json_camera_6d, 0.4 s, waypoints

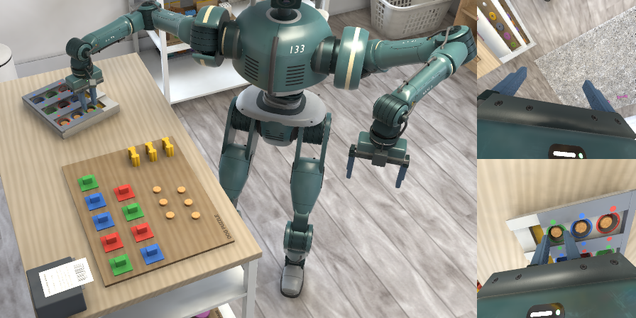R -498 -185 1950, -2 74 68, -71 46 -53, 28. L 336 45 1452, -2 74 67, 97 19 -18, 110. Base. Camera 2092, 2 -74 -67
{"right": {"position": [-0.498, -0.185, 1.950], "rotation": [0.700, 0.493, -0.516, -0.714, 0.462, -0.526], "gripper": 0.028}, "left": {"position": [0.336, 0.045, 1.452], "rotation": [0.257, -0.648, 0.717, 0.966, 0.189, -0.175], "gripper": 0.110}, "base": [0.000, 0.000, 0.000]}

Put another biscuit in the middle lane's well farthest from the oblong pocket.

{"right": {"position": [-0.451, -0.168, 1.887], "rotation": [0.700, 0.493, -0.516, -0.714, 0.463, -0.525], "gripper": 0.038}, "left": {"position": [0.336, 0.046, 1.452], "rotation": [0.257, -0.648, 0.717, 0.966, 0.189, -0.175], "gripper": 0.110}, "base": [0.000, 0.000, 0.000]}
